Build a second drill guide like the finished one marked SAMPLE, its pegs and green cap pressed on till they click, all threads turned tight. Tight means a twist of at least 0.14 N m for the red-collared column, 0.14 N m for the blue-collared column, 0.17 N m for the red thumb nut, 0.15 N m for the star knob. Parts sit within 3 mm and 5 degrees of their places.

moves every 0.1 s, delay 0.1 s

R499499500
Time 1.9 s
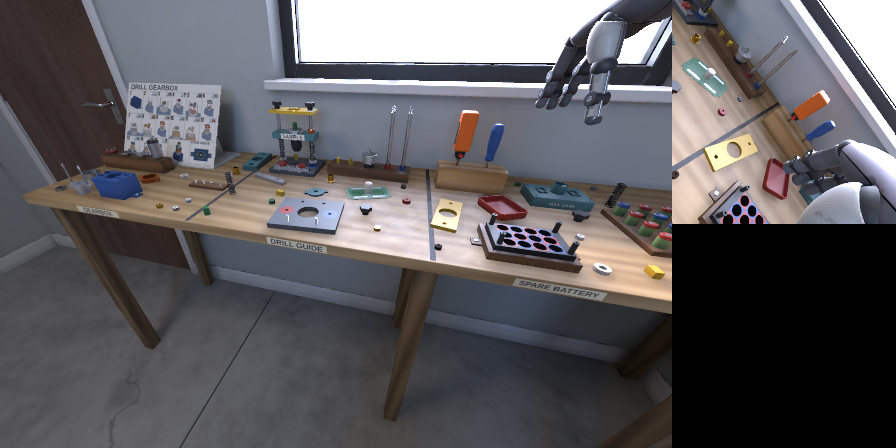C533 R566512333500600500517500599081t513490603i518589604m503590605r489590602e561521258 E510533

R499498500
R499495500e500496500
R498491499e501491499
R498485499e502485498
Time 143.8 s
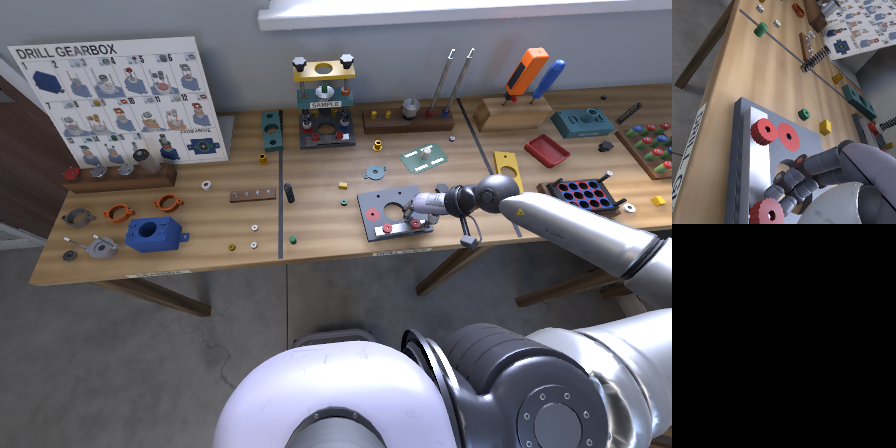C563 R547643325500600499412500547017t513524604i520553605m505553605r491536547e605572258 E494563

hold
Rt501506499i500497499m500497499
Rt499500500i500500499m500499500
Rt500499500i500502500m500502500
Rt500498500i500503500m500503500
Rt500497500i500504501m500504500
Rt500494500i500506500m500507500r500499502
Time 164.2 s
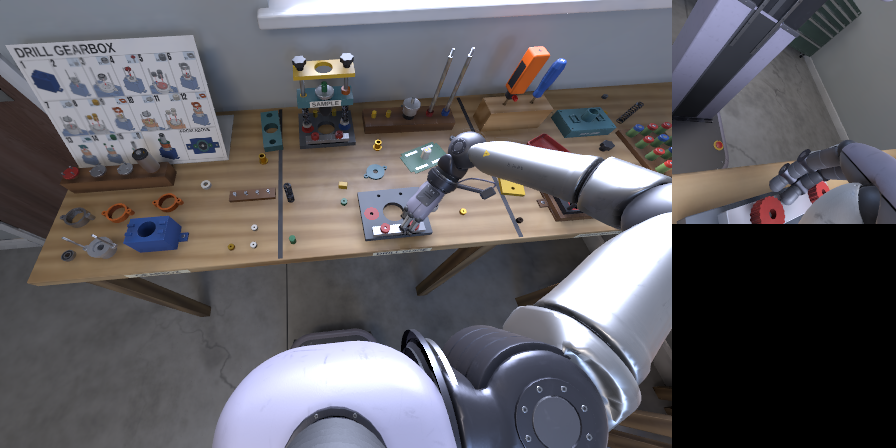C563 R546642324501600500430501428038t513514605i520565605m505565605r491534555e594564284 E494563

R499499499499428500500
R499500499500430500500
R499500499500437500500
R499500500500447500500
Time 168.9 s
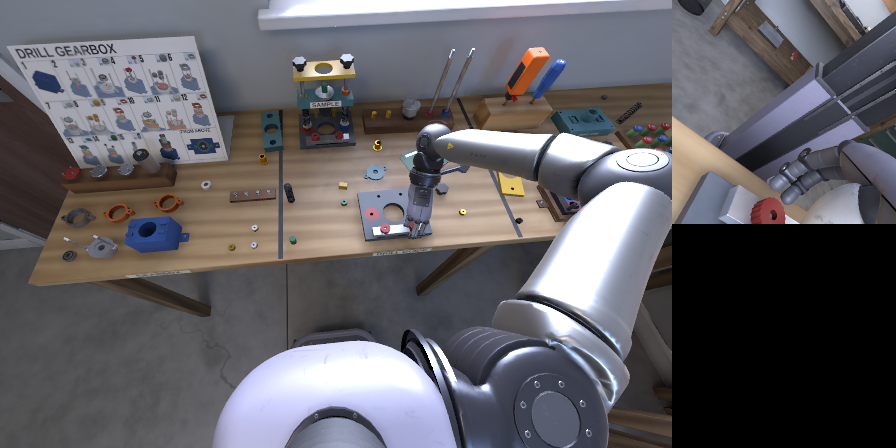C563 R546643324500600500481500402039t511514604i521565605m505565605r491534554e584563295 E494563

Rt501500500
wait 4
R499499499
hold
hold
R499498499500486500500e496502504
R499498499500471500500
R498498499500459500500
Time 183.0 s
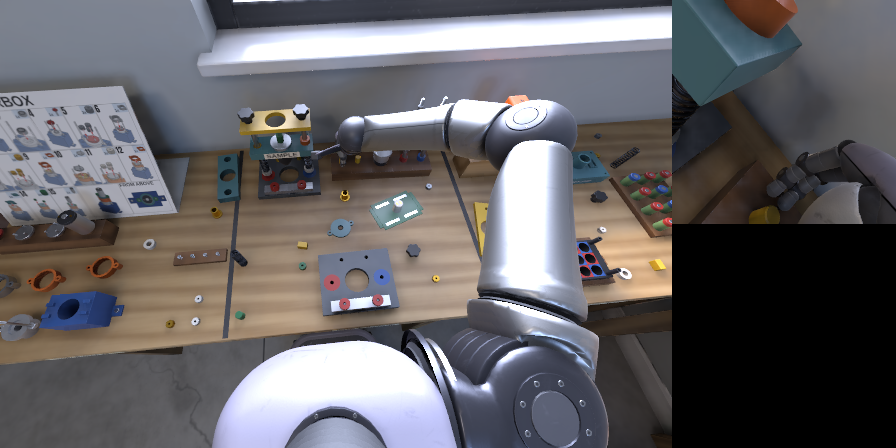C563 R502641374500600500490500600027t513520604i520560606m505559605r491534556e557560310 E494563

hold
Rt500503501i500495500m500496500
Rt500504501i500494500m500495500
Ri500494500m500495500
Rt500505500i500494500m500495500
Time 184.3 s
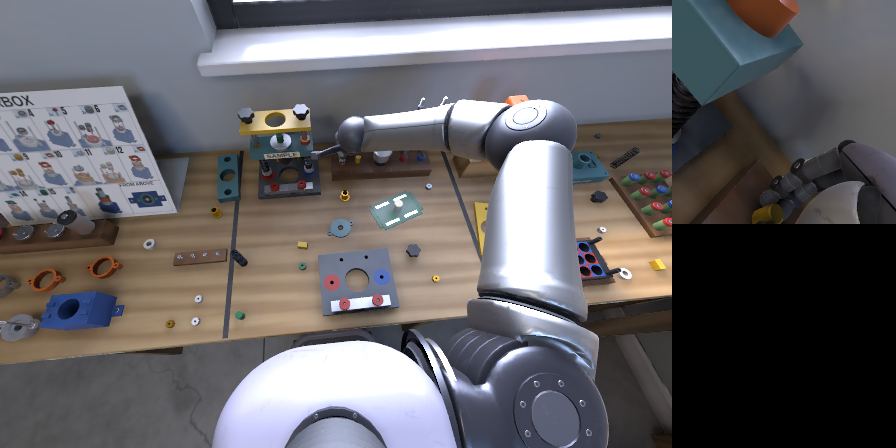C563 R502640374500600500490500600008t512528604i520549606m505550605r491534554e557559310 E494563

R499475477500517500500
R499481464500527500500
R499485456500535500500t501503499r500501499
R498490452500540500500
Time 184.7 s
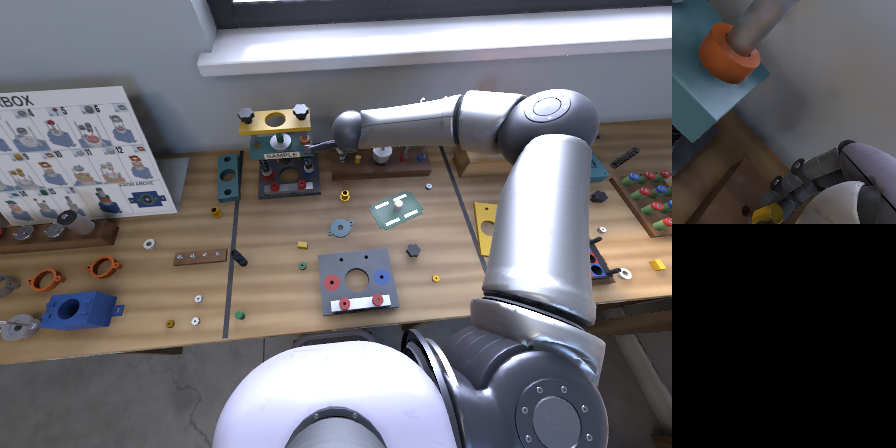C563 R502633368500600500506500600009t512528604i520549606m505550605r492534552e558555309 E494563

R498492452500543499500t502504499r500501499
R499495452500545499500r500500499
R499497454500547499500r500500499
R499498455500548499500
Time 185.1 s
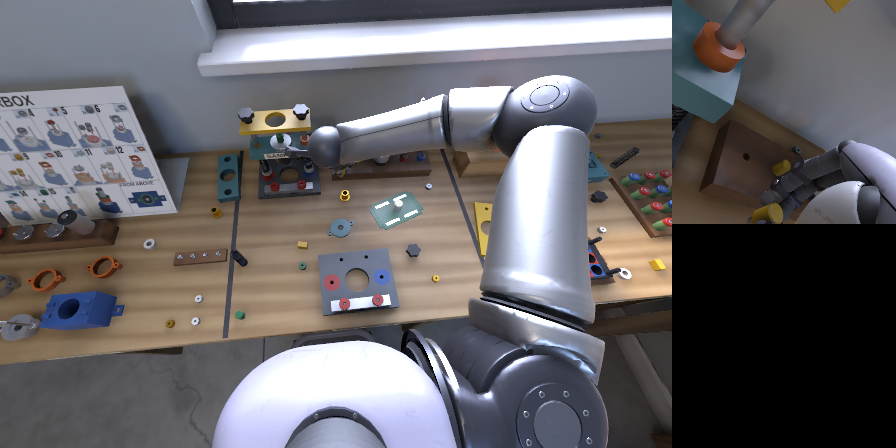C563 R502630354499600500549501587009t513528604i520549606m505550605r491535551e554551309 E494563

R498499455500548499500e479508506
R498499456499548499500
R498500456499548499500e481506504
R499500456499548499500e482500502
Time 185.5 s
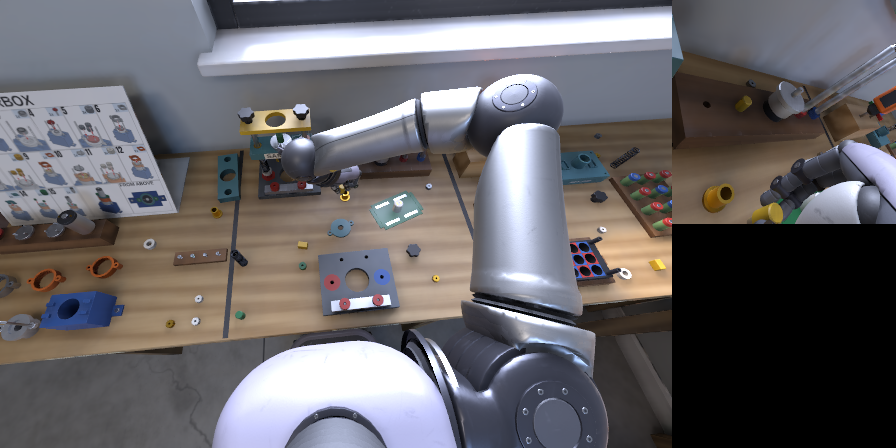C563 R502630340499600500586500551009t513528604i520549606m505550605r491535551e547553311 E494563

R498500455499547499500e483493500
R499500454500547499500e487492499
R499501453500547500500
R499503451500546500500
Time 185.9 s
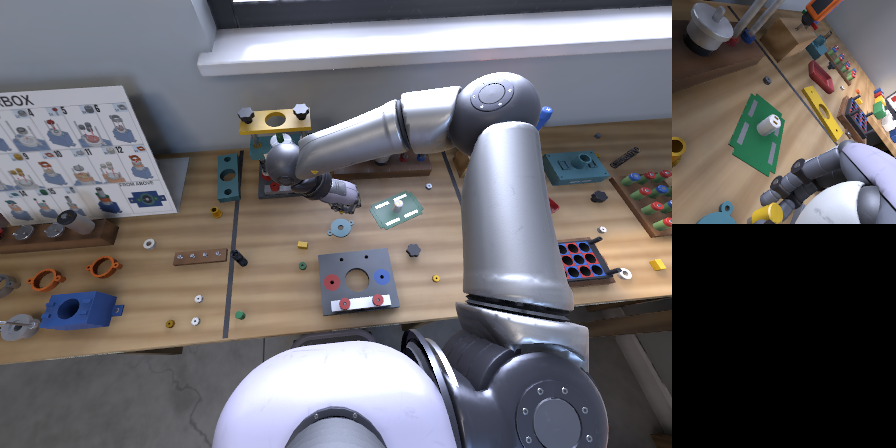C563 R501630326500600500600500502009t513528604i520549606m505550605r491535551e542552312 E494563

R499505451500544500500
R499509453499539499500
R499513458499533499500
R499520469499523500500
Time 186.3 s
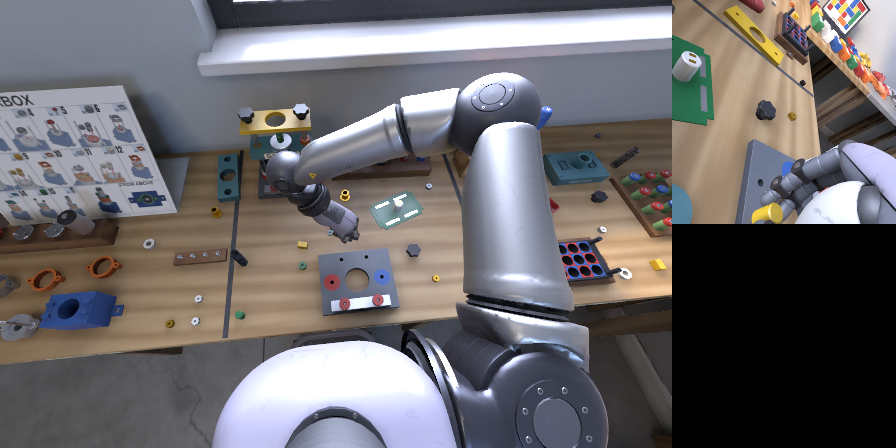C563 R501631311500600500589501455009t513528604i520549606m505550605r491535550e543553312 E494563

R499524481500515500500
R499520491
hold
hold
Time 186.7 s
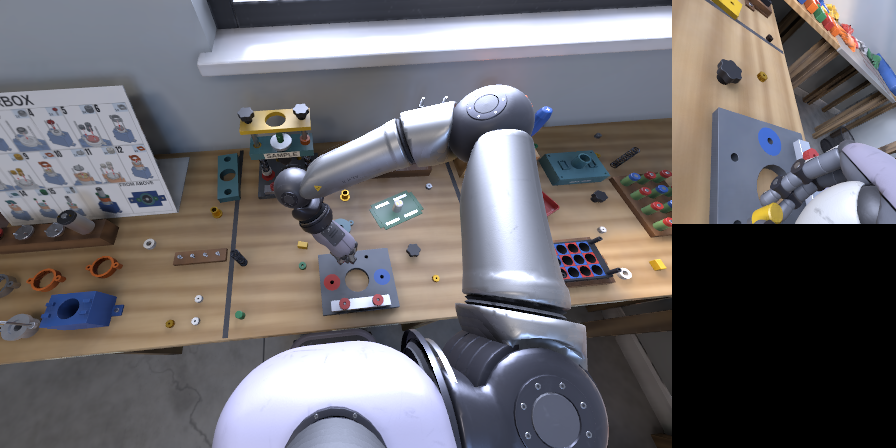C563 R501638303500600500578500437009t513528604i520549606m505550605r491535550e543557313 E494563

R500501499
hold
hold
Rt500504499i499496499
Rt500506498i499495498m500498499
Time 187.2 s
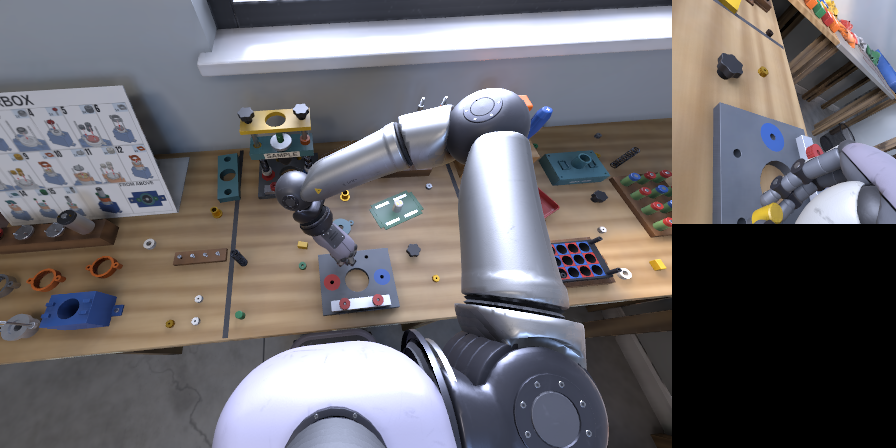C563 R501639303500600500578500437009t513528604i520549606m505550605r491535550e543558313 E494563

R500502500499500500500t500510497i499493497m500496498r500500499
R500505501t501513496i499492497m500495498r500501498
R500507501499500499500t502513496
R499508500r500501498
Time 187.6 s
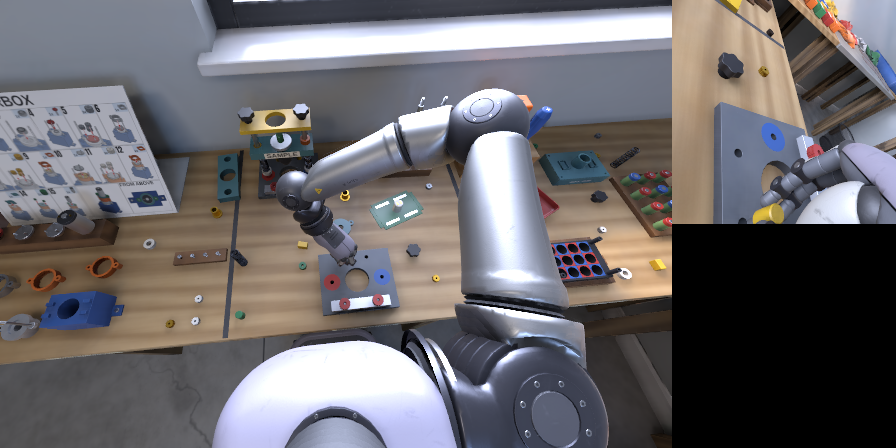C563 R501640303500600499578500437007t512529604i520548605m506549604r491535550e543558313 E494563

R499509500i498492497m499495498r500501498
R499509500
R500507499
hold
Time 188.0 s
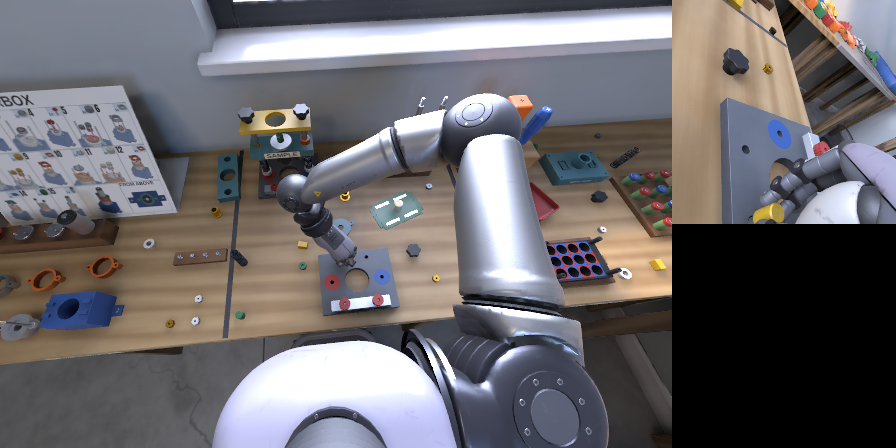C563 R501643304501600499578499437006t512529604i520548605m505549604r491536547e542560313 E494563

hold
hold
R499502500
hold
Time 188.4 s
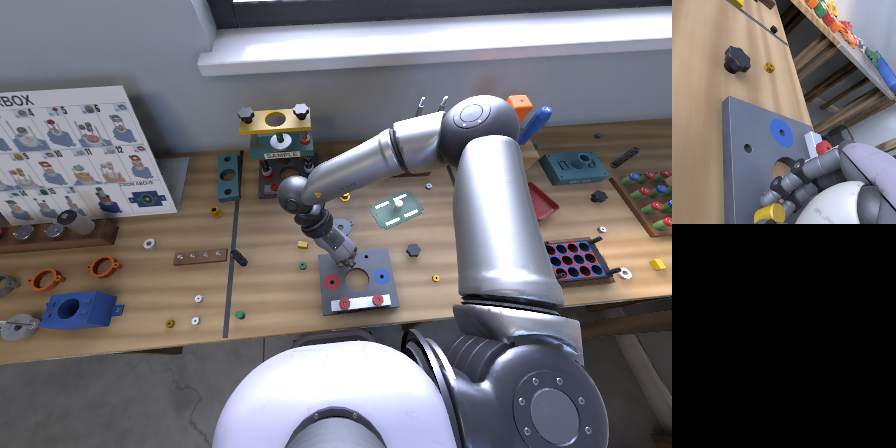C563 R501643303501600499578499437006t512529604i520548605m505549604r491536547e542560313 E494563

Rt503514495i498491497m500495498
R499503499t503517494i498490496m500493497
R499506499
R499508500
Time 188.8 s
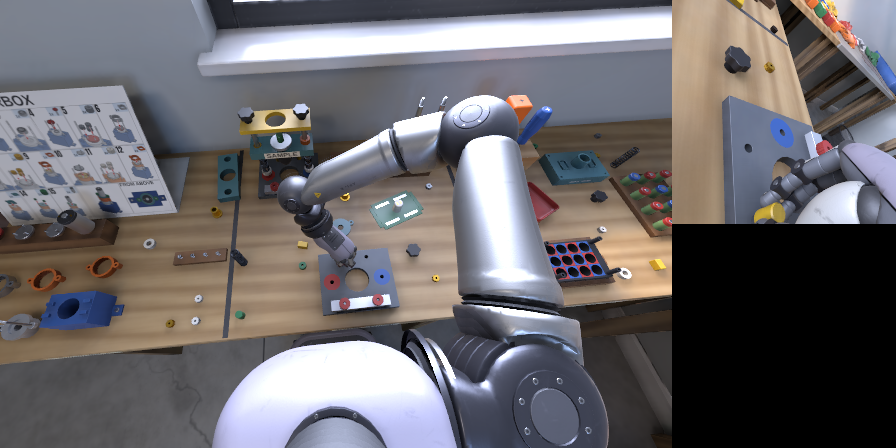C563 R501643304501600499578499437006t513530604i520548605m505549604r491536547e542560313 E494563

R499510500i498489496
R500512500
R500513500
R500512500
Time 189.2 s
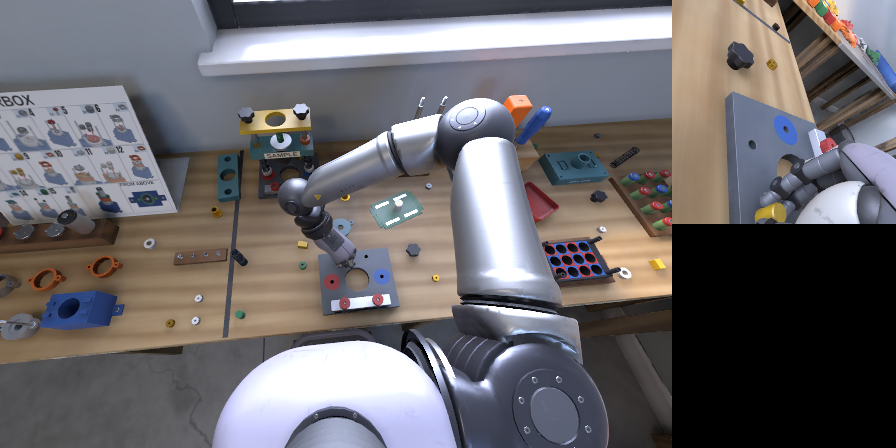C563 R501645304501600499578499437005t513530604i520547605m505548604r491536547e541561314 E494563

R500513500
Rt502518493i498492497
hold
hold
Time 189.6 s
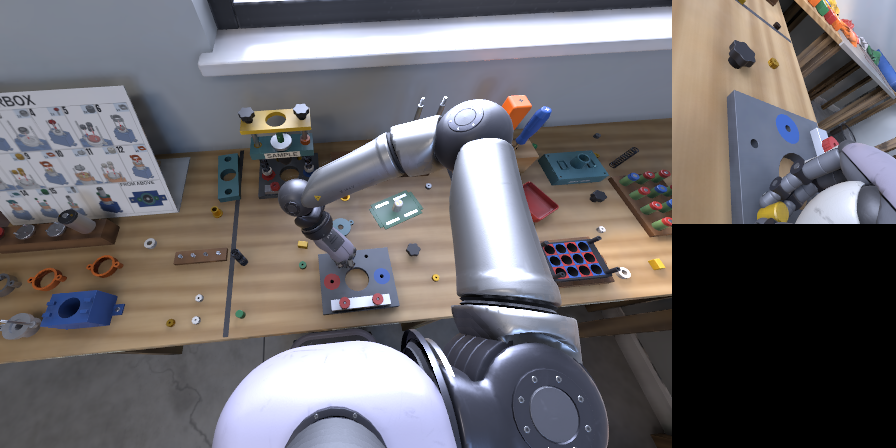C563 R501646304501600500578499437005t513530604i520547605m505549604r491536547e541562314 E494563

R500511500
R500507500
R500502500
R500499500
R500497500
R500497499
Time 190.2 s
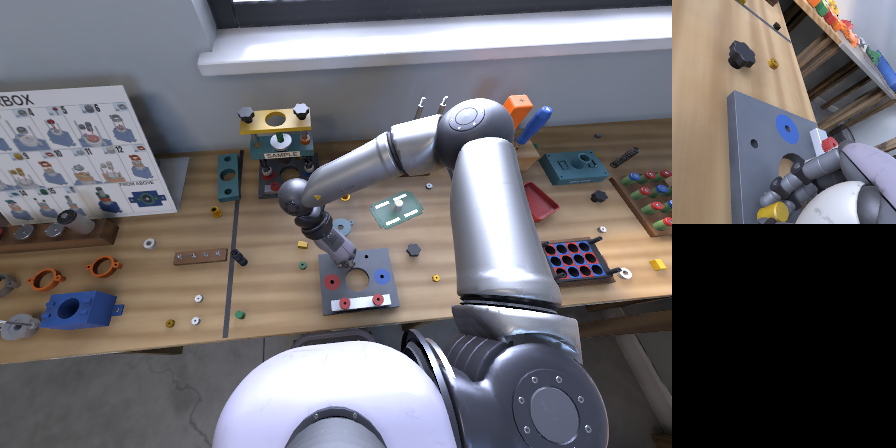C563 R501645304501600499578499437005t513530604i520548605m505549605r491536547e541562313 E494563

R500497499
hold
hold
R500499499t502515495i499492497
R499500500t501510497i499494498m500495498
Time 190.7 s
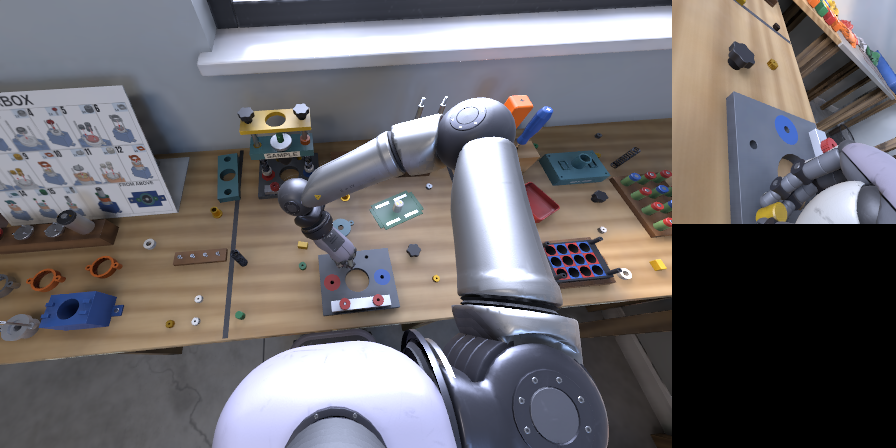C563 R501645303501600499578499437006t513530604i520548605m505549605r491536547e542561313 E494563

Rt501507497i499495498m500496498
Rt501505499i499497499m500497499
R499499500t501504499m500498499
R499498500t501503499i499498499m500499499r500499501
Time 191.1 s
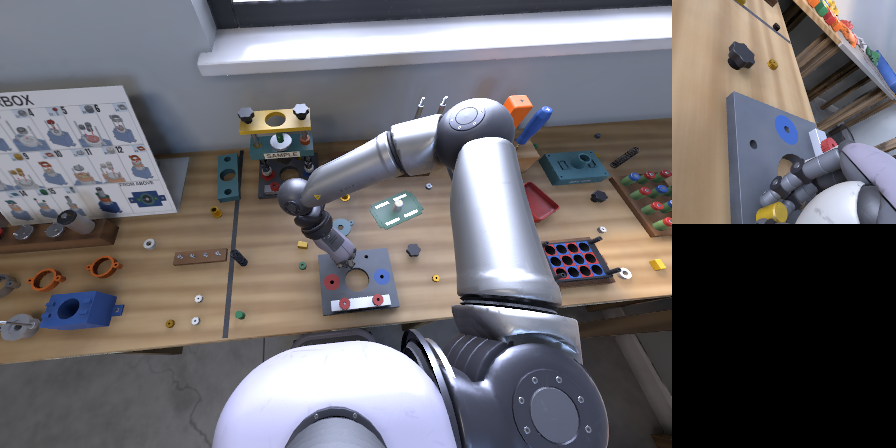C563 R501645304501600499578499437007t513529604i520548605m505549605r491536547e541561313 E494563

R499497500t501502499r500499502
R500496500r500499503
Rt500501500r500499503
R499496499i500498500r500499503
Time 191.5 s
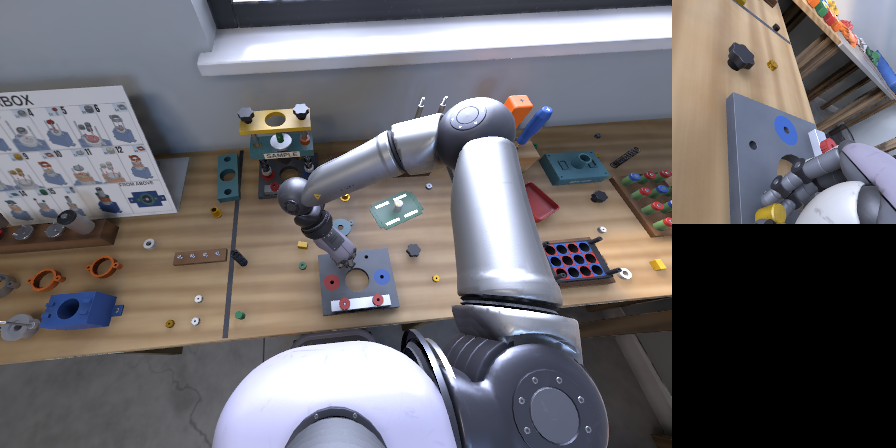C563 R501645304501600499578499437008t513529604i520549605m505550605r491535549e541561313 E494563

R499497499
Rm500499500r500500502
hold
Rr500500501
Rt500501500
hold
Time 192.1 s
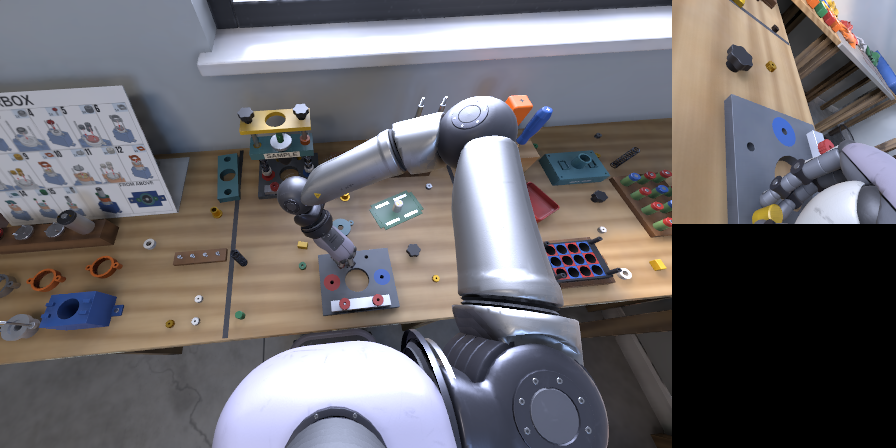C563 R501644304501600499578499437009t513528605i520549606m505551605r492534553e542561313 E494563

Ri500499499
Rt500501500i500499500m500499500
Rt500499500i500501500m500501500
Rt500498500i500502500m500503500
Rt500496500i500504500m500504500
Rt500495500i500505500m500505500
Rt500493500i500510500m500507500r500500501
Rt500494500i500507500r500500502
hold
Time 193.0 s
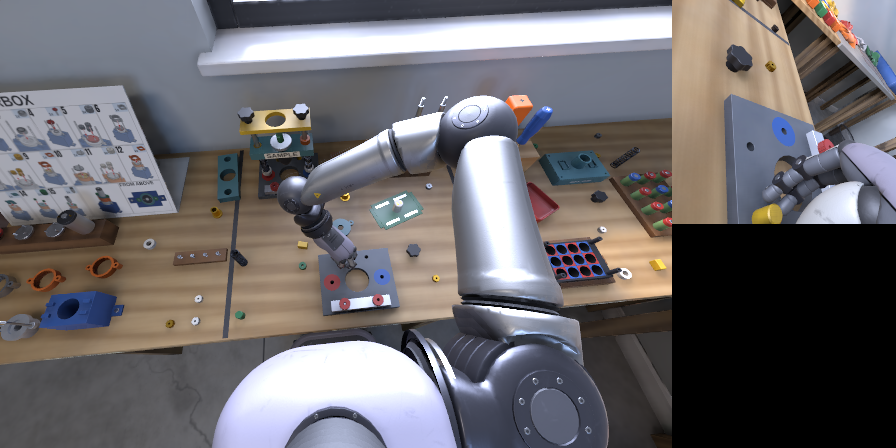C563 R501644304501600499578499437020t513523605i520555606m505556606r492534553e542561313 E494563

Rr500499502
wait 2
R500498500
R500488500500499500500
R500478503500496500500
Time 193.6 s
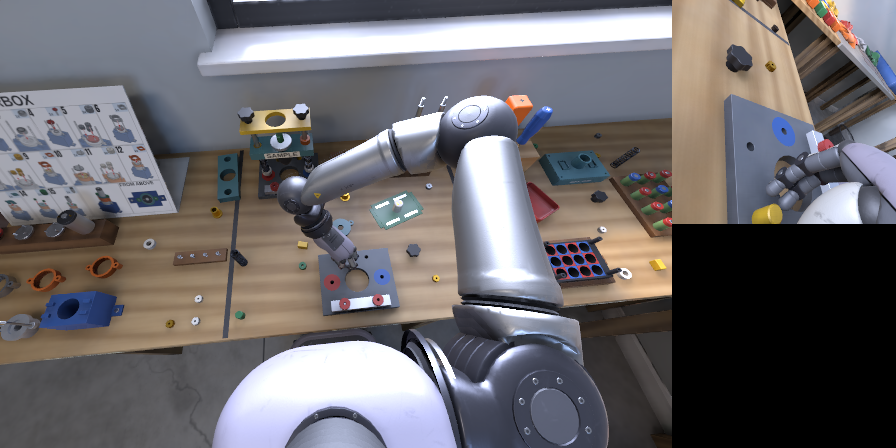C563 R501644304501600499578499437028t513519605i520560606m505560606r492533555e542560313 E494563

R501472511500490500500
R503472521500482500500
R505475533500473500500
R507479541500465500500
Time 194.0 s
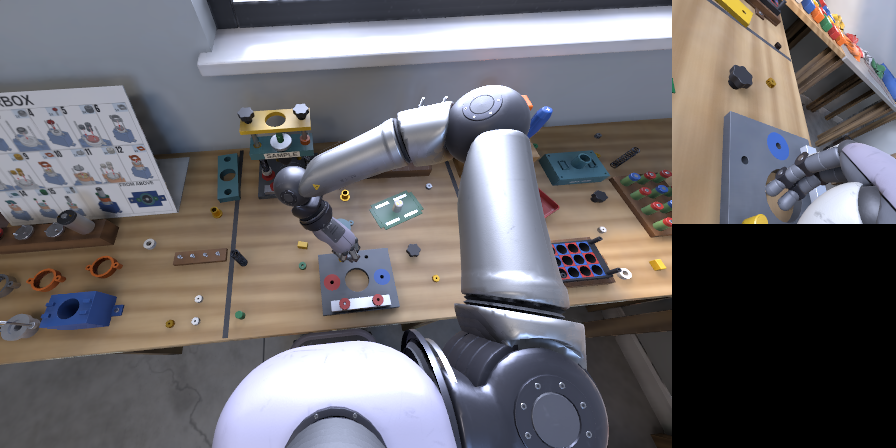C563 R502637307501600499583499444028t513519605i520560606m505560606r492533555e543556313 E494563

R507482545501460500500
R507485545501457500500
R507487544501455500500
R507489542500454500500
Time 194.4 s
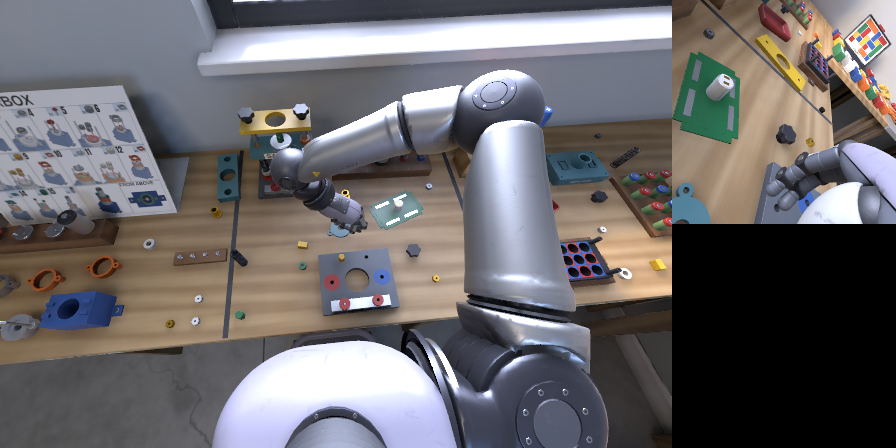C563 R504631318500600499597500475028t513519605i520560606m505560606r492533555e543551311 E494563

R507490542500453500500
R507491541500453500500
R507491541501453500500
R506491540501453500500
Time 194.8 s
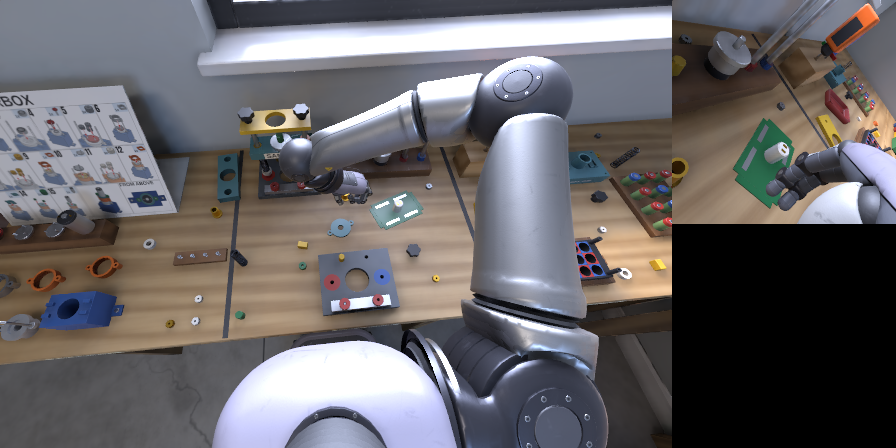C563 R506628334500600499595500531028t513519605i520560606m505560606r492533555e546547310 E494563

R506491540501453500500
R506491541500453499500
R507491542500454499500
R507491544501454500500e533503490
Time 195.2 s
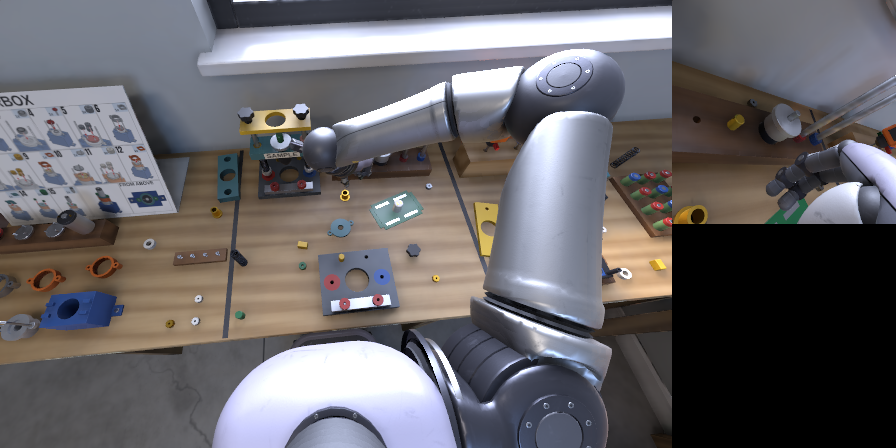C563 R508625347500600499567501574028t513519605i520560606m505560606r492533555e554544307 E494563

R508493546501455500500e531507491
R509495547501457500500e527510493
R509499546501462500500
R508503543501467500500
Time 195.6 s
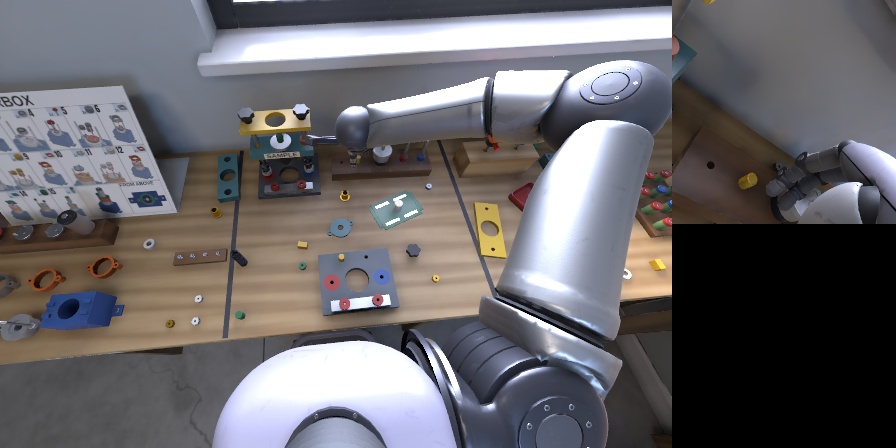C563 R511623362500600499524501597028t513519605i520560606m505560606r492533555e563545304 E494563

R505511532501476500500
R503517520501484500500
R501516510500491500500
hold
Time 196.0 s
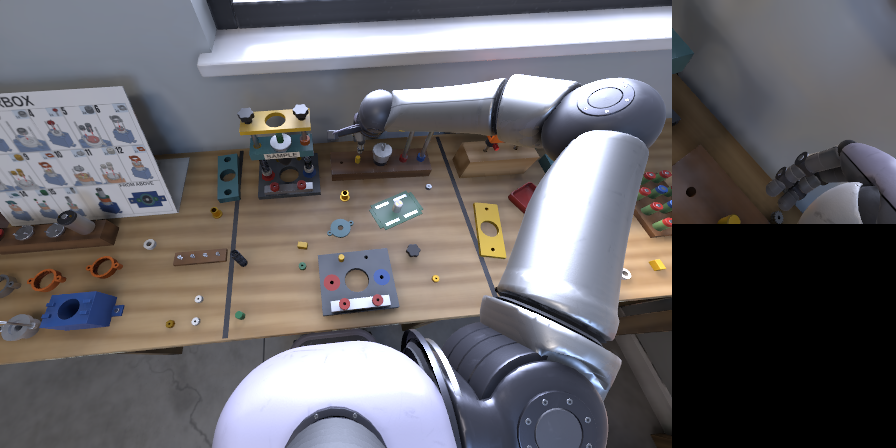C563 R513626373500600500494500600028t513519605i520560606m505560606r492533555e566549304 E494563

hold
hold
hold
hold
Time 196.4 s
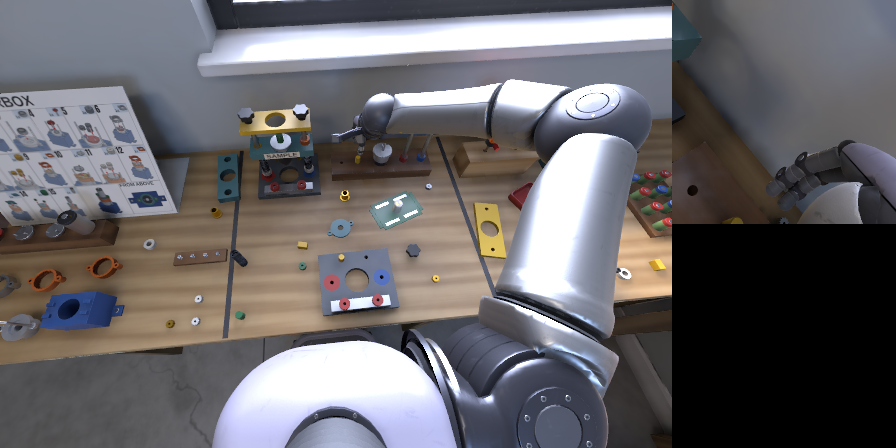C563 R513629374500600499490501599028t513519605i520560606m505560606r492533555e565551305 E494563

R499507499
R499516500
R499525500501500500500
R499528500
R499526500
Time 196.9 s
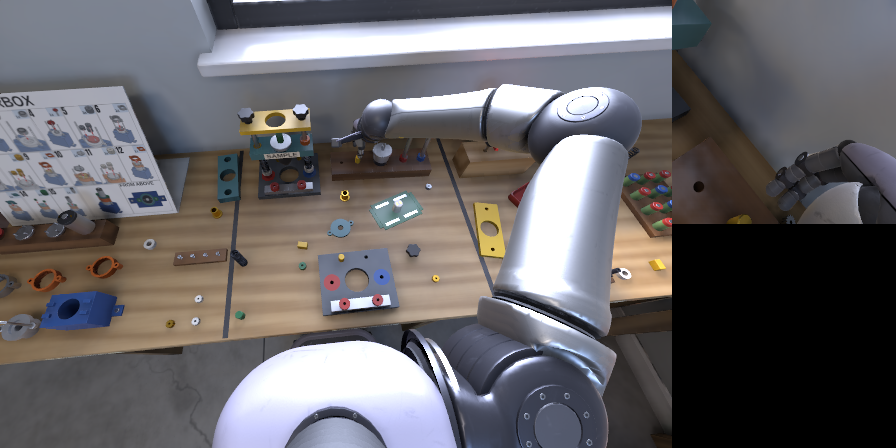C563 R513633375500600499490501599028t513519605i520560606m505560606r492533555e565553306 E494563

R499521499
R499513499
hold
hold
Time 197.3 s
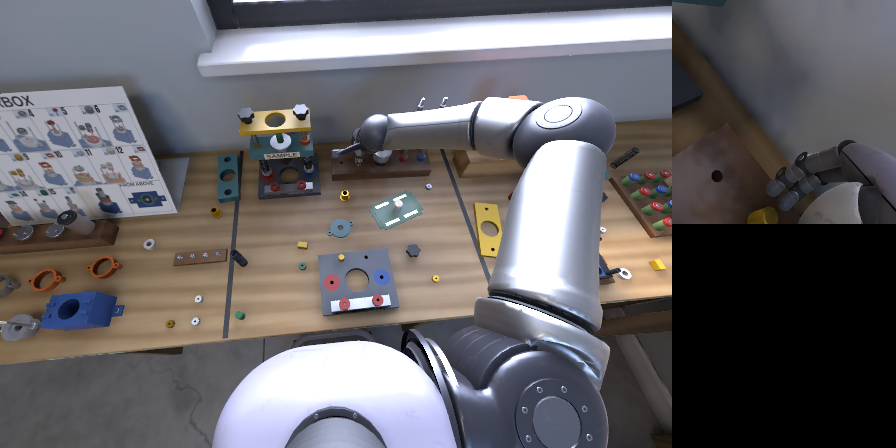C563 R513640375500600500490500599028t513519605i520560606m505560606r492533555e563557307 E494563

hold
hold
Rt500506500i500493500m500494500
hold
Rt500506500i500492500m500494500
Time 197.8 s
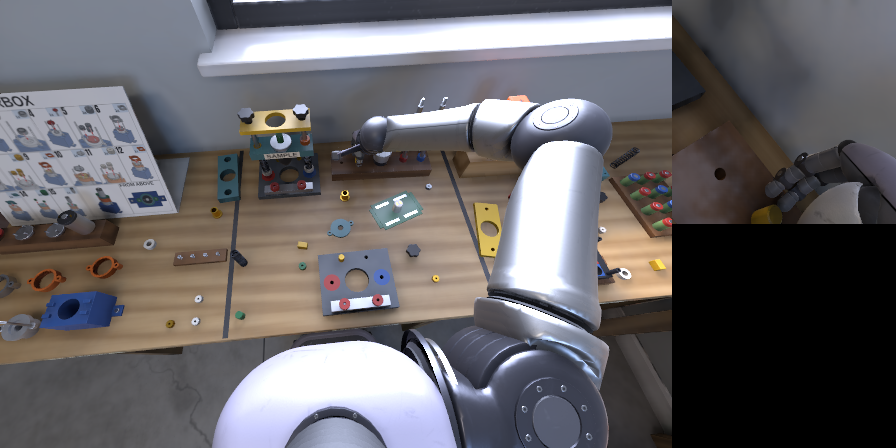C563 R513641375500600500490500599023t513521605i520557606m505557606r492533555e563557308 E494563

Rt500505500i499492500m500494500
Rt500505500m500494500
Rt500505499i500496499m500495499
Rt500503499i500496499m500498499
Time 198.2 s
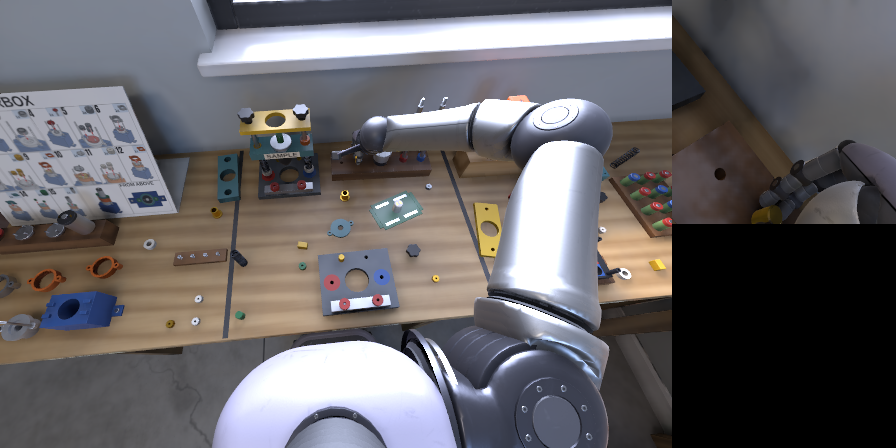C563 R513641375500600500490500599010t513527605i520549606m505550606r492533555e563557308 E494563

Rt500504499r500501498
R499493499500501500500t500505499i499495499m500498499r500500498
R499483498500502500500i499496499r500500497
R499475492500506500500e506488495
